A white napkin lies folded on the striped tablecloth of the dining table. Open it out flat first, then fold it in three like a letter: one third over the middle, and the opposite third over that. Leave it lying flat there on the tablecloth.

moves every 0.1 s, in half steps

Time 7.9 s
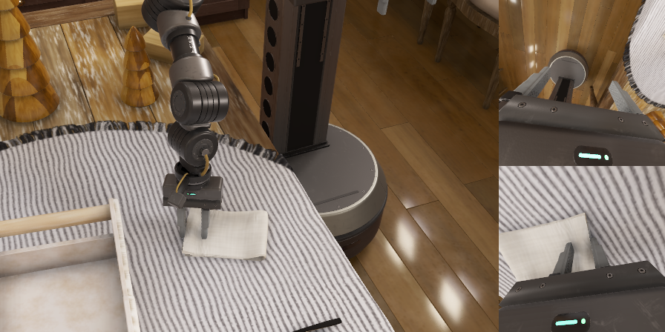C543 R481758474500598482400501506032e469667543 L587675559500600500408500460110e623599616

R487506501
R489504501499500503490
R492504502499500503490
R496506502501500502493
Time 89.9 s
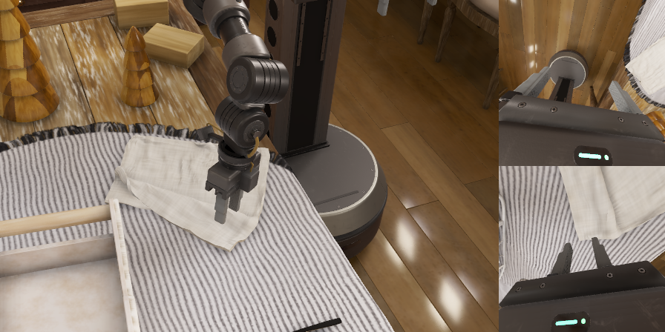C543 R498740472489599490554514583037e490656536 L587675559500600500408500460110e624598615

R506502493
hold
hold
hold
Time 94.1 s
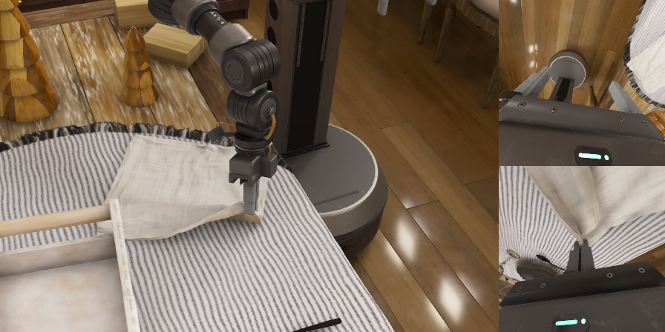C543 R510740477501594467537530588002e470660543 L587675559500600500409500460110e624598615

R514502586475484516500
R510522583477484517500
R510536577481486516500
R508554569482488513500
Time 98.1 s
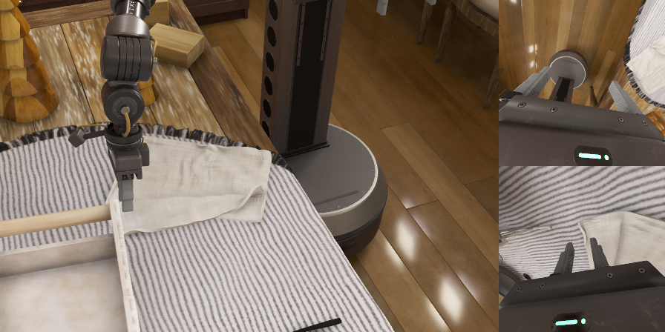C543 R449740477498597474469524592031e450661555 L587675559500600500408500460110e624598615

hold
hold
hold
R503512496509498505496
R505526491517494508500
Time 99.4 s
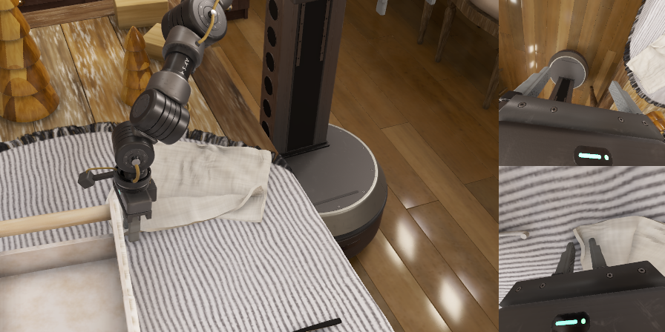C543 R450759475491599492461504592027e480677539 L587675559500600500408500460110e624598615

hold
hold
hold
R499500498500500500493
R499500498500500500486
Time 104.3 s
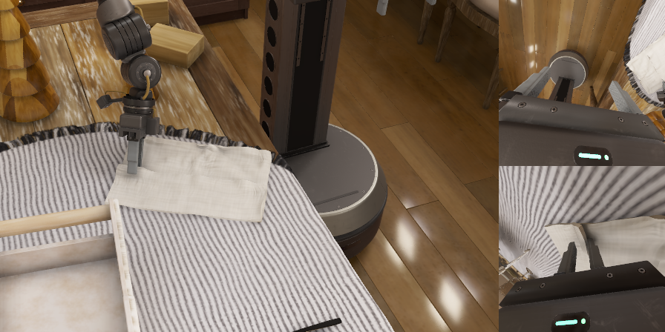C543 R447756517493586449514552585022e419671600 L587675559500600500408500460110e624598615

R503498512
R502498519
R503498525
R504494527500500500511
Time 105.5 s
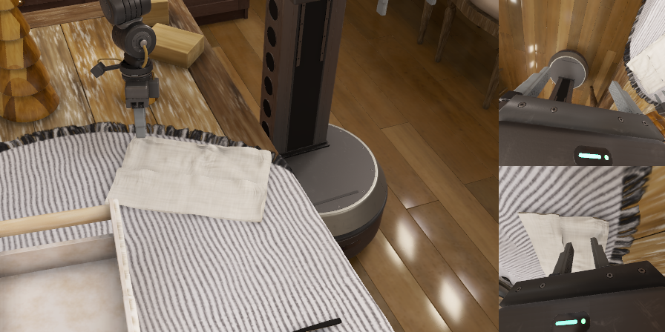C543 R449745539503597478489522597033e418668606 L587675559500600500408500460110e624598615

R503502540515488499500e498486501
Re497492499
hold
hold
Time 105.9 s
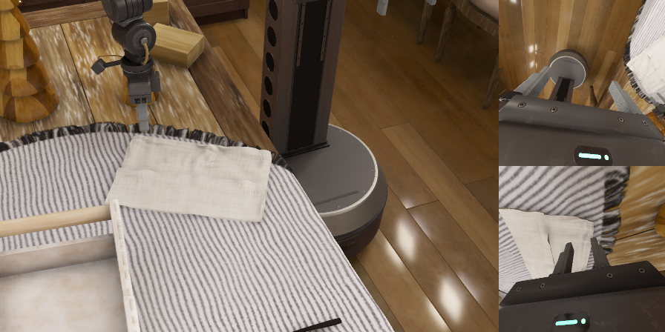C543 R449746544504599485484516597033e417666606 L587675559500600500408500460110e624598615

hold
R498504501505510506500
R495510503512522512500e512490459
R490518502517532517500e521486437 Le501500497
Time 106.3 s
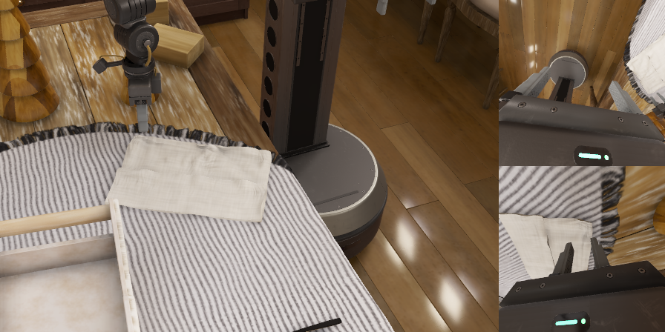C543 R449746545500599488490512599033e419665602 L587675559500600500409500460110e624598615

R487526501520536519500e528496427
R490538502519532517500e526508433
R496550502511518510500e518512454
R497552504504506505500e510510475
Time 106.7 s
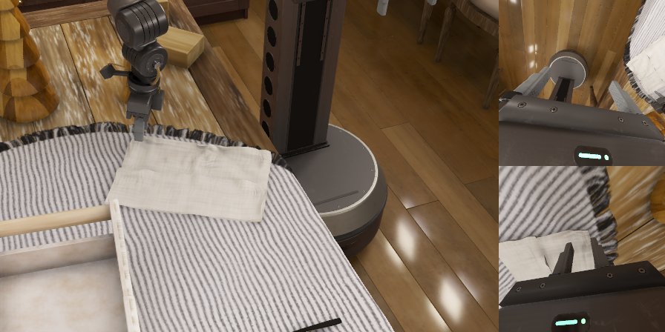C543 R447754545488599501510500600033e423666590 L587675559500600500408500460110e624598614

R499538503e504508489
R501520502e502504495
Re499502498
R500502500500500500500
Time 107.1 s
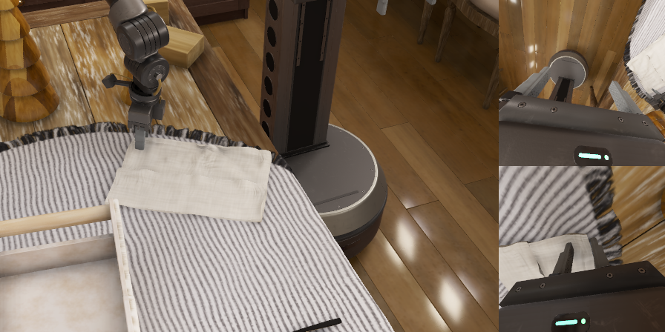C543 R447759545487599501510500599033e424667588 L587675559500600500408500460110e624598614

R500502500
hold
R500502500500500500492
R502502504
R501504506500500500490
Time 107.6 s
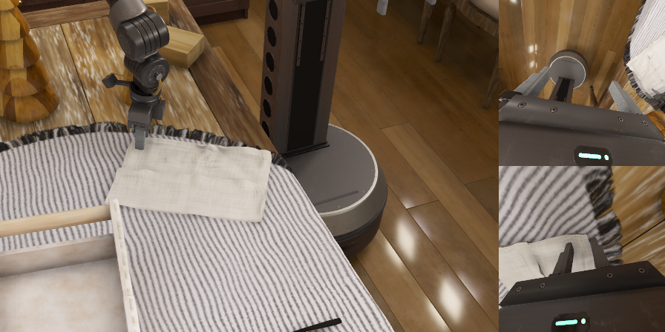C543 R447759545487599501510500599029e424667589 L587675559500600500408500460110e624598614

R501502511500500500490
R501502513502500499490
R501502513502500499490
R501502511503500501493
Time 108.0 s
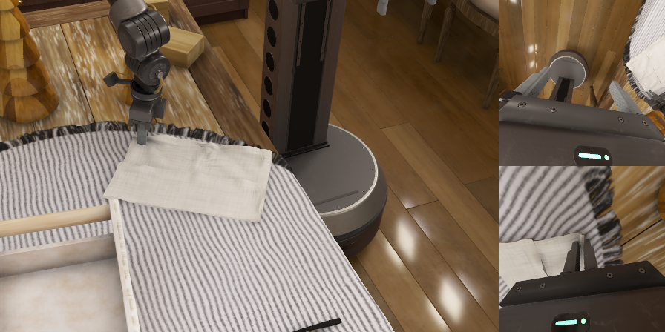C543 R448759547488599501511500599009e423666590 L587675559500600500409500460110e624598614

R499502512
R501502511500500500495
R500502509
hold
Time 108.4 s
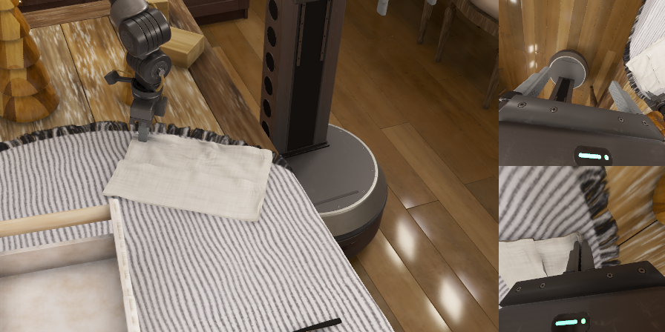C543 R448759548487599501511500599002e423666591 L587675559500600500408500460110e624598614

hold
hold
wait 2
R498482501497500499500
R497462495493500499500
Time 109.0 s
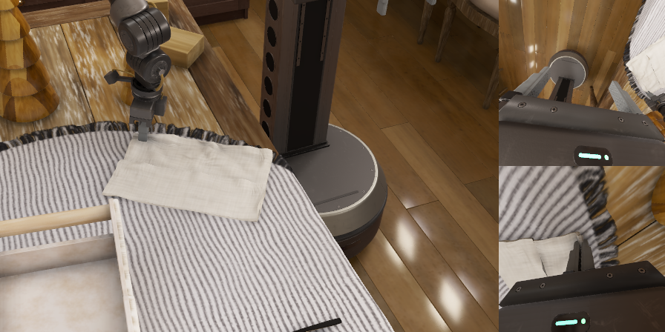C543 R448759548487599501511500599002e422666591 L587675559500600500408500460110e624598615

R496438478482502495500e488478536
R491426458477504493500e487468539
R487434435478504491500e494472520
R484454419483504492500e504488494
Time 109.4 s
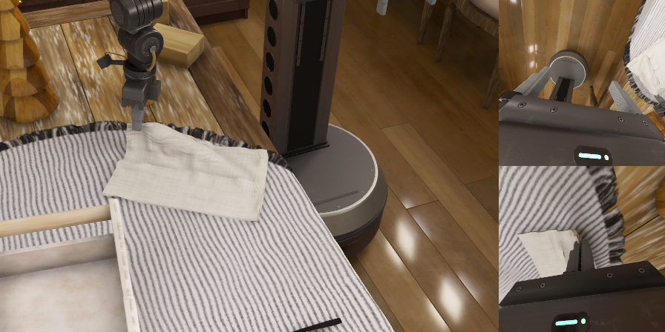C543 R446745541492599488513513598002e420661597 L587675559500600500408500460110e624598614

R484478406491506491500
R483500407500506491500
R484518410508506489500
R485532416514506491500
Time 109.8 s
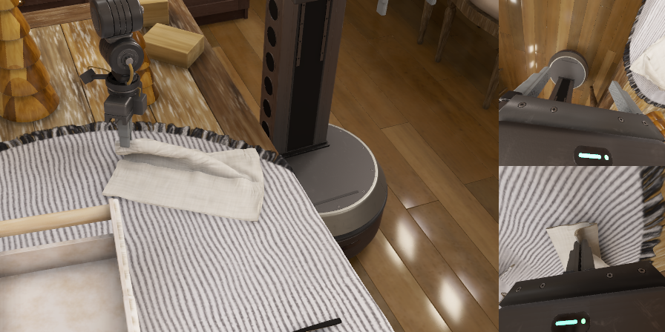C543 R442744522498599487518513597002e424665587 L587675559500600500409500460110e624598615

R490548432522506494500
R494558445527504496500e580530387 Le501500502
R496554462528502498500e585512398
R493538470522500501500e583502413
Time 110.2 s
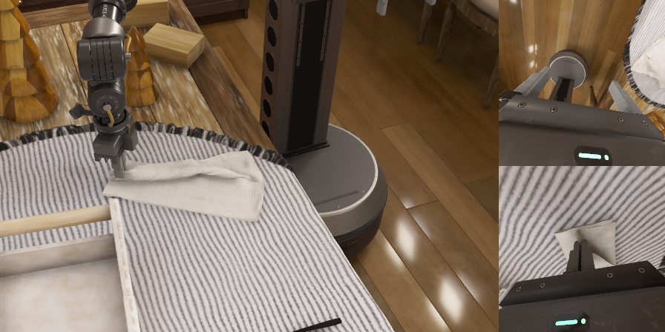C543 R440753512503600501521498598002e438671566 L587675559500600500409500460110e624598615

R496522486514500502500
R498510496
hold
hold
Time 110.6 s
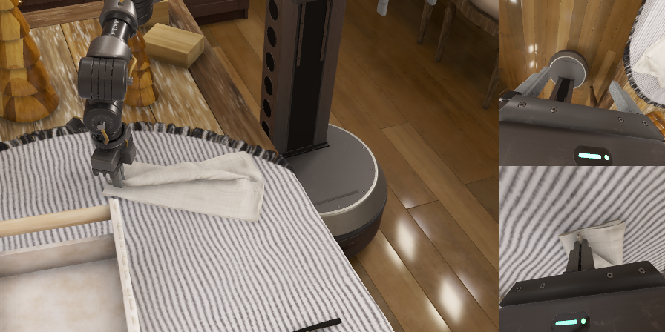C543 R440757509502599510521490597002e445672559 L587675559500600500409500460110e624598615

hold
R503500501497500499511
R503502501496500500522
R498502501492500502500
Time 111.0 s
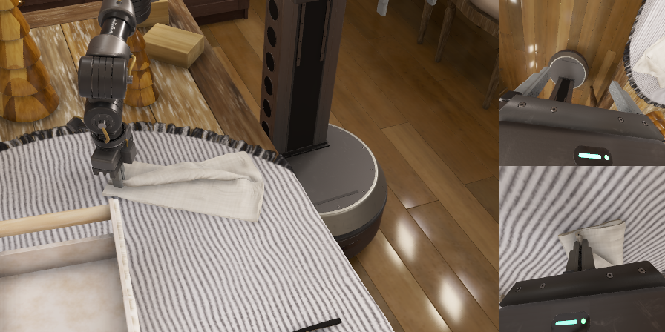C543 R440757509503600509521491597003e444672560 L587675559500600500408500460110e624598615

R497502495486500502500
R498500486481500502500
R498500477478500501500
R494500469479500503500
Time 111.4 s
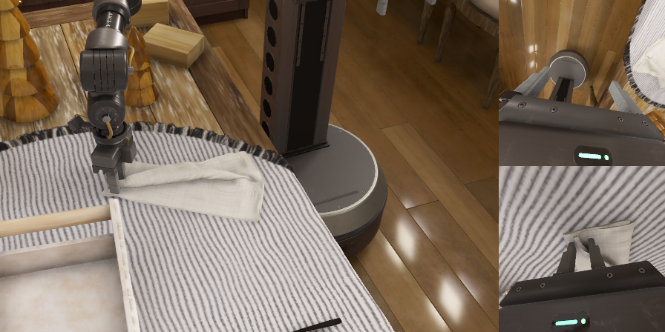C543 R439758507501600499521501598024e438672566 L587675559500600500408500460110e624598615

R492500464481500502500
R493498461485500501500
R493494466487500501509
R496474478487500501500
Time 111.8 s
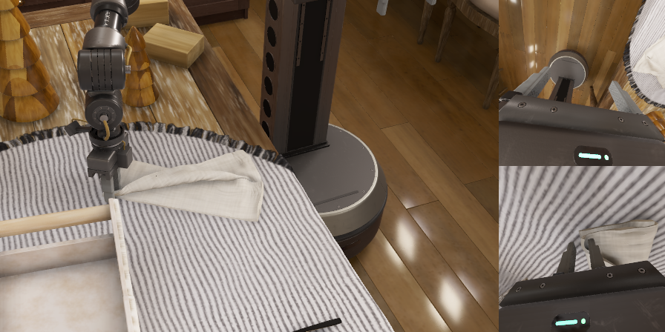C543 R437758499499599486521514597026e438672567 L587675559500600500408500460110e624598615

R504454494487500501500
R530448517490492502500
R563458535494484501500
R587474548498478501500
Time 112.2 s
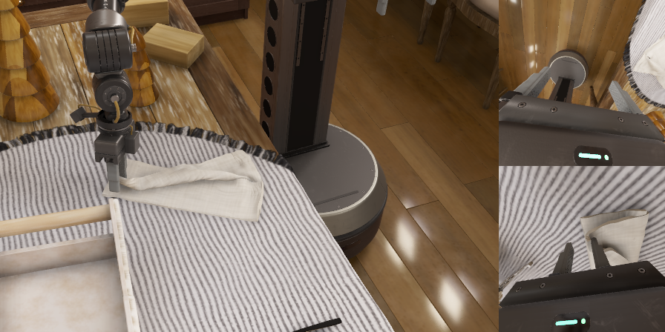C543 R441750500499598479517521596033e432669573 L587675559500600500408500460110e624598615

R597486556500474500500
R601496559502472499500
R601498561502472499500
R602498562504474498500
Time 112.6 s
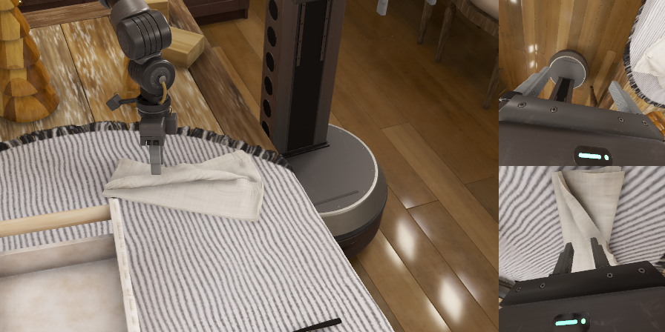C543 R463747512502598479498521598033e430668577 L587675559500600500409500460110e624598615

R600498561504474498500
R601498561504472498500e512498479
R602500562504472498500e519500471
R602498562504474498500e527500463
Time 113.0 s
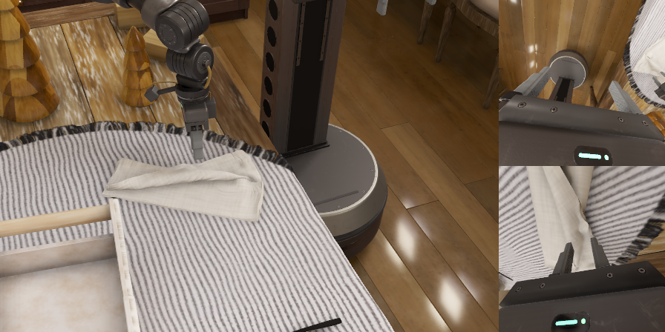C543 R484746524507598481480520596033e432668573 L587675559500600500409500460110e624598614

R597500561504474500500e531504459
R578498549502478499500e531502463
R556500534502486499500
R526500517502494499500
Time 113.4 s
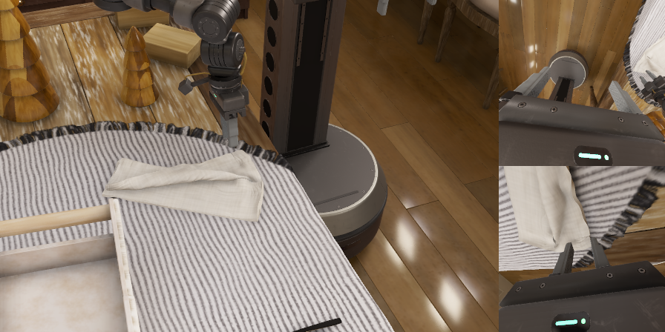C543 R500746534509598483466519592033e438669566 L587675559500600500409500460110e624598615

R510502506
hold
R500500500
hold
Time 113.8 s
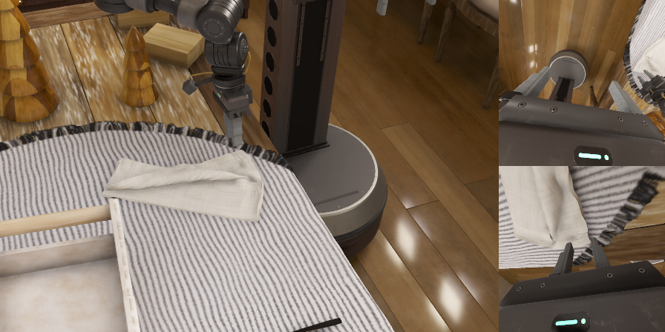C543 R501746534510598484465519592033e439669566 L587675559500600500408500460110e624598615

R502502499504498500500
R505506496513494499500
R507516492524490495500
R513530490532488494500
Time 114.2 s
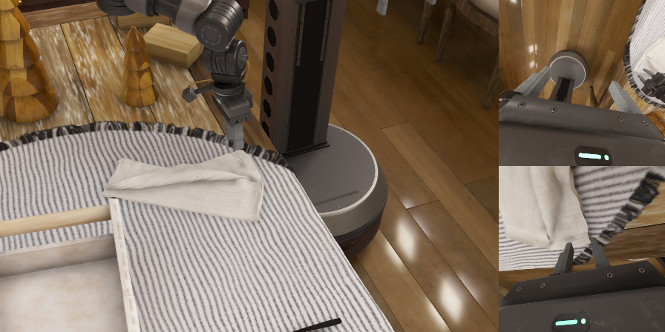C543 R501748534512599492462511592033e440669564 L587675559500600500408500460110e624598615

R511542490529490495500e530506470
R506546495514494498500e524504476
R502540499504498500500
R499528503
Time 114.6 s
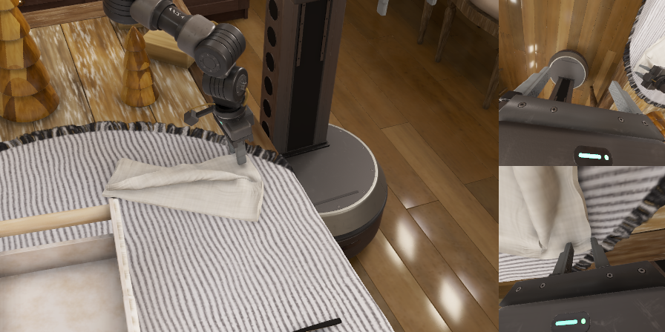C543 R503757532514599507458500591033e445671559 L587675559500600500408500460110e624598615

R498518501
hold
hold
hold
hold
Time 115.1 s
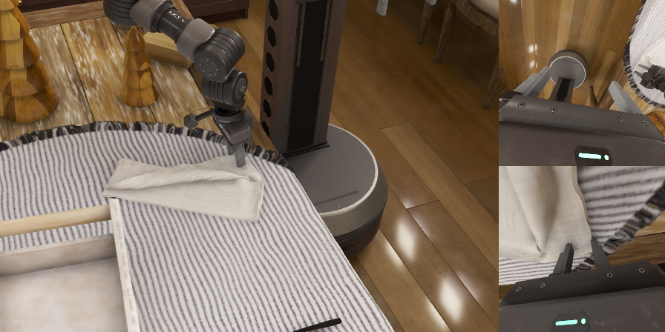C543 R503759532514599506458500591033e445672559 L587675559500600500408500460110e624598615

R500500504500500500491
R499500507500500500490
R497500508500500500490
R495498509500500500490
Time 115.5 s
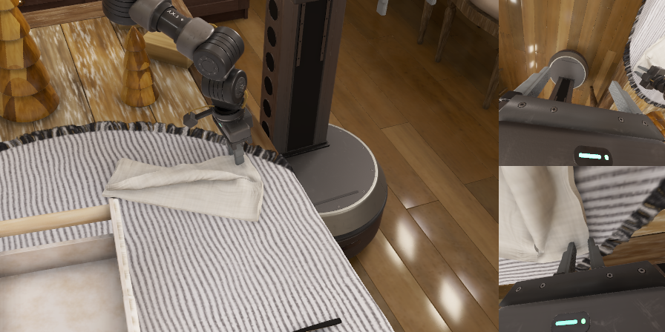C543 R502759533514599506458500591018e445672560 L587675559500600500408500460110e624598615

R495498509500500500490
R497500508500500500491
R497500508500500500487
R497500508
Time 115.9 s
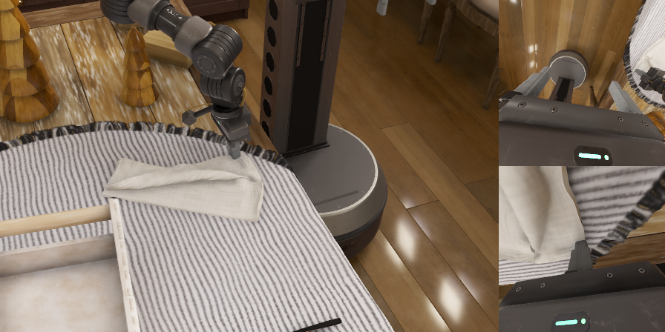C543 R502759535514599506458500591000e443672561 L587675559500600500408500460110e624598615

hold
R499500503
hold
hold
R500498500
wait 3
R500492500500500500511
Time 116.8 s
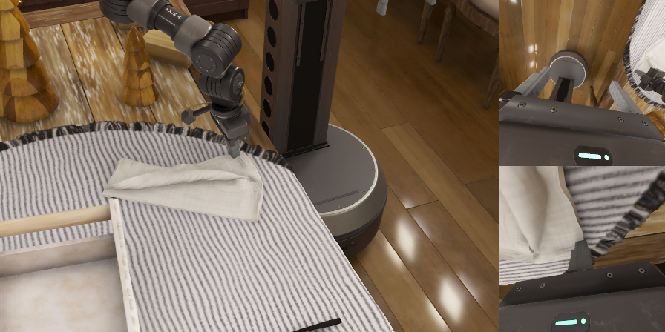C543 R501759536514599506458500591000e443672561 L587675559500600500408500460110e624598615

R500482500500500500531
R494478492501496497500
R486482484502494495527
R480494476502496495500
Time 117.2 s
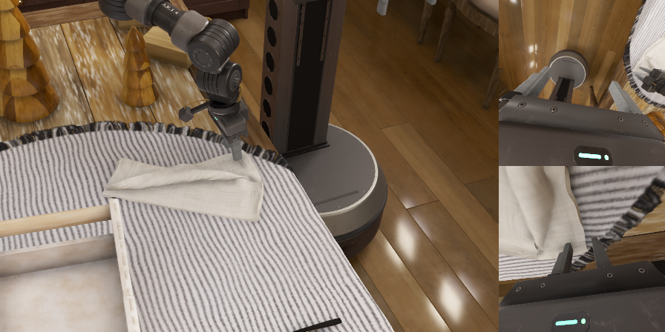C543 R500755535515599507456500590036e442670562 L587675559500600500408500460110e624598615

R477502475501498497500
R483510482
R491514491
R498518496
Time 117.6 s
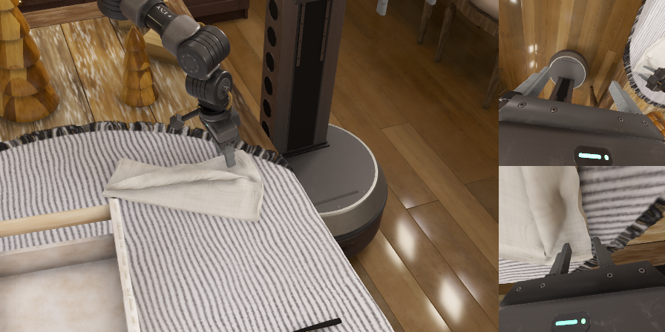C543 R496757530517598508455500589042e441671563 L587675559500600500408500460110e624598615

R500516500
R500510500
hold
hold
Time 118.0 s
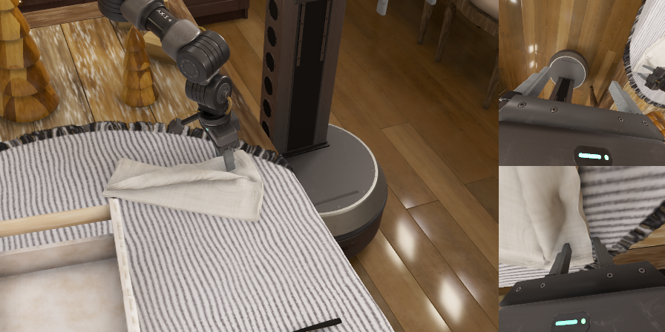C543 R496759530516598508455500589042e442672562 L587675559500600500408500460110e624598615

R500500504500500500492
R497502508500500500483
R495500509
R495500509500500500490
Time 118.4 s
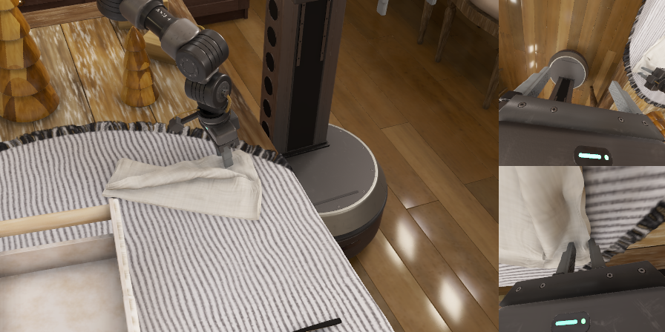C543 R496759531516598508455501589022e441671563 L587675559500600500408500460110e624598615

R495500509500500500492
R495500509500500500490
R495500509500500500492
R495500509500500500494
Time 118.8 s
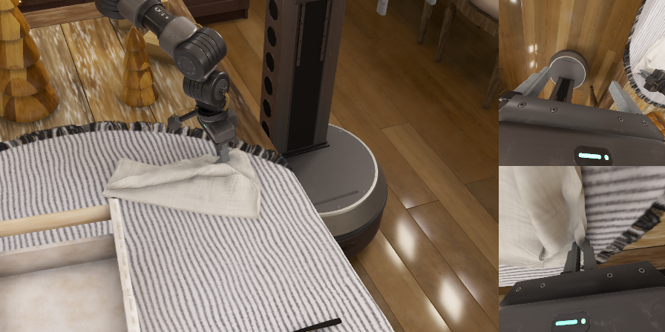C543 R495759533517598507455501589003e440671565 L587675559500600500408500460110e624598615

R495500509
R497502508501500502495
R498500505
hold
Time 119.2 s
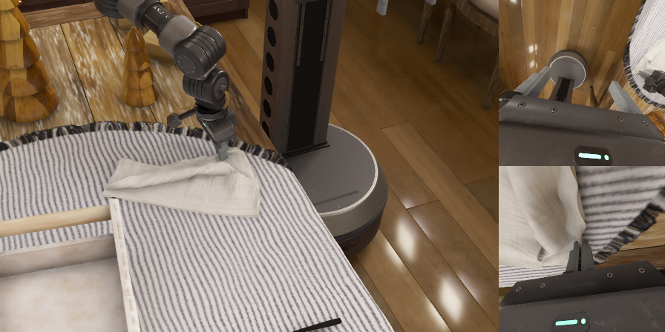C543 R494759534516598508455500589002e439671565 L587675559500600500408500460110e624598615

hold
hold
R500502500
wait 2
R500490500488502499500
R501474497476504500500
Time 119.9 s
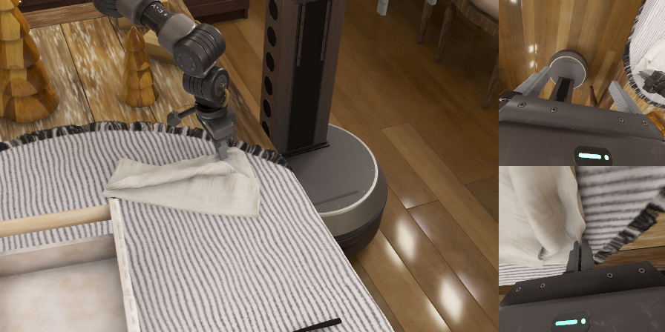C543 R494758534516599503456505590002e438671566 L587675559500600500408500460110e624598615

R502450486470514503500
R504432471473522504500
R510432447483534501500
R514448427493542499500
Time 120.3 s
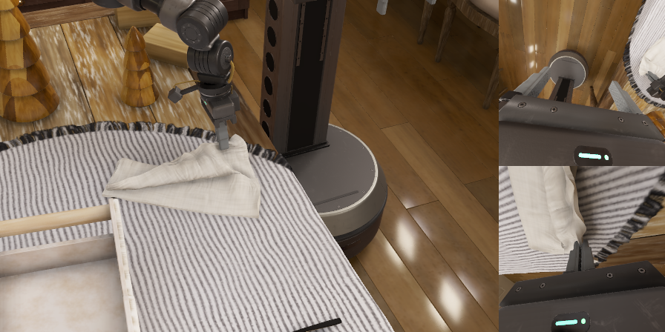C543 R495745527513598485472518594002e436668569 L587675559500600500409500460110e624598615

R517470415504546498500e542486449
R518490412510544498500e555486443
R517510415517542499500e571486434 Le500500500
R517526419526536499500e584482430
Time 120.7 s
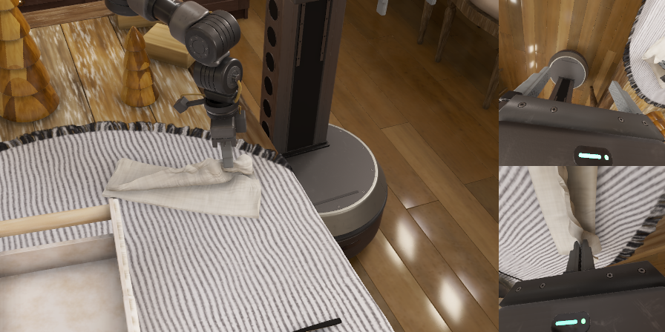C543 R499745509511599491502509600002e446666558 L587675559500600500408500460110e624598615

R516544426533528500500e606478424
R512554437534520502500e618490427
R506550457529512504500e606502439
R504536476520506504500
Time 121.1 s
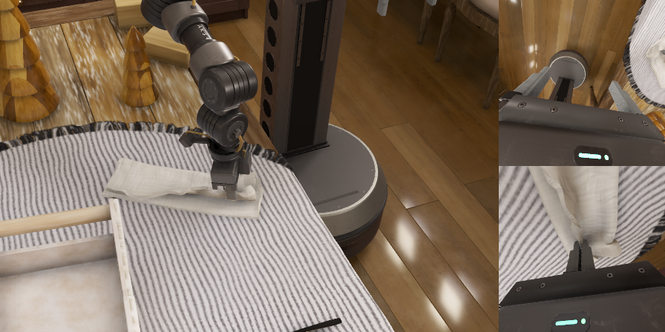C543 R501753498510599510514488598002e468664543 L587675559500600500408500460110e624598615

R501518493
R500508500
hold
hold
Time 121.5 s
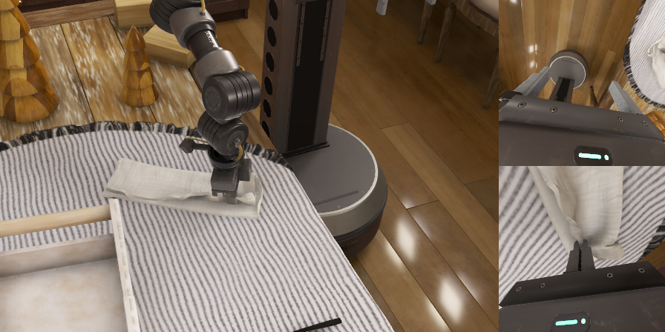C543 R501756497509599514515485598002e473665541 L587675559500600500408500460110e624598615

hold
hold
R501500506
R503500512
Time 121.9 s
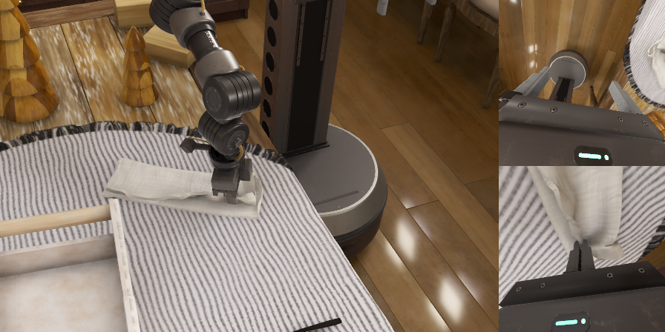C543 R501756498509599514515485598002e473665541 L587675559500600500409500460110e624598615

R505502515499500503500
R506504517495498504511
hold
R503500505
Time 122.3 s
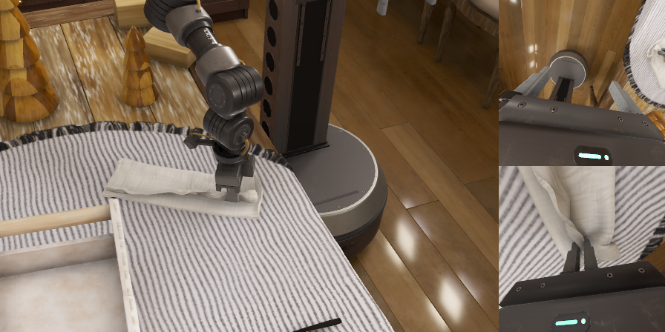C543 R502756500507599511515488598013e470665542 L587675559500600500408500460110e624598615

hold
R500500500498500501513
R500500500495500503500
R502500499488500503500
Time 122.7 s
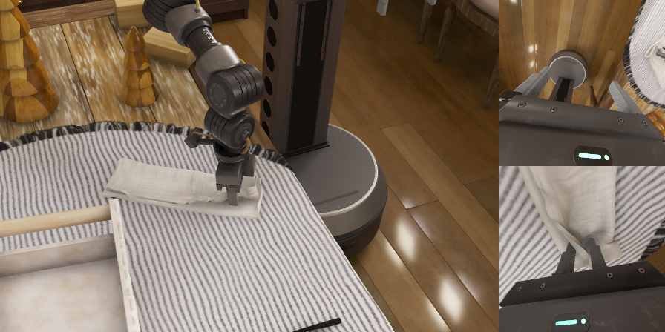C543 R502757500506599510515489598026e469665543 L587675559500600500408500460110e624598615

R501498497490500502500
hold
hold
hold
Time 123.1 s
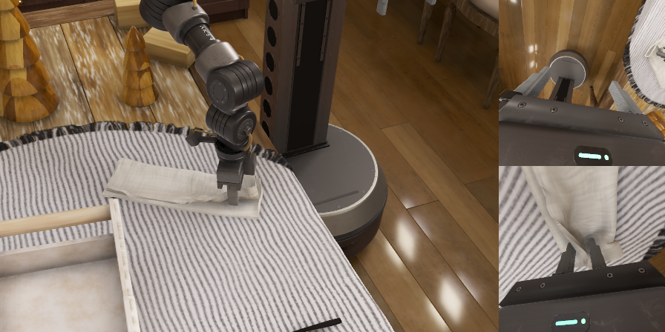C543 R502756500505600506515493599026e468664543 L587675559500600500408500460110e624598615

R502502490490496502500
R504502480482490504500
R506502471478486504500
R507500463478486504500
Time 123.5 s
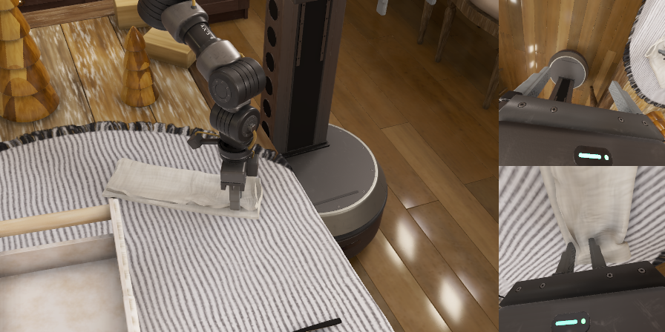C543 R503757496503600494508506600026e467664544 L587675559500600500408500460110e624598615

R507500459480490505500
R507500459484494503500
R505498460487496501500
R504492463490498502500
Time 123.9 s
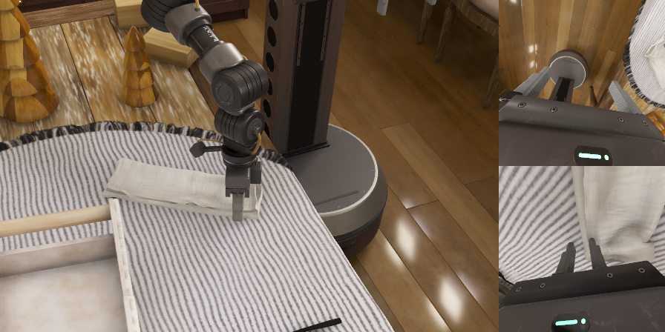C543 R504757487501599484503516599026e468665543 L587675559500600500408500460110e624598615

R502474475492502502500
R500456491496504500500
R494432510496510497500
R492420521496512497500e467454520
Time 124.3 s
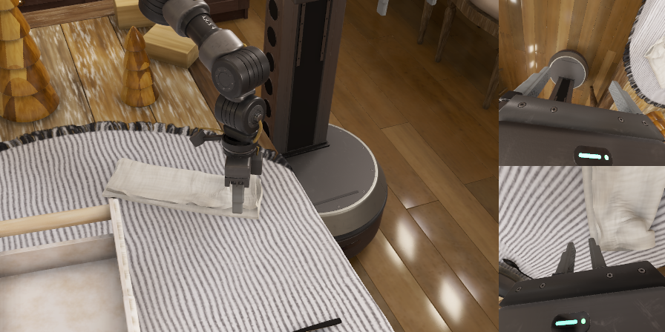C543 R503746486501598480508520598026e467661544 L587675559500600500408500460110e624598615

R490432527499512498500e471462518
R492458526502510499500
R495482518
hold
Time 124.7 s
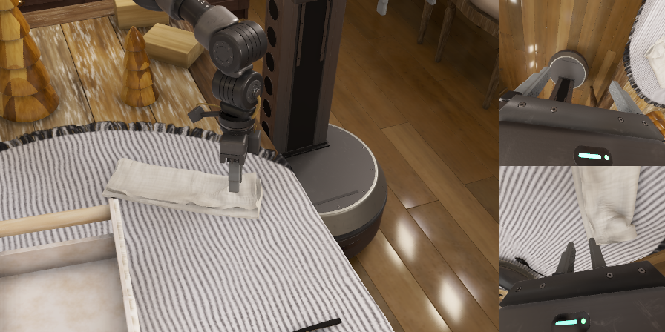C543 R502739490500598480514519597026e462656547 L587675559500600500409500460110e624598615

hold
hold
hold
R502500508501484502520
R501500515500466504500
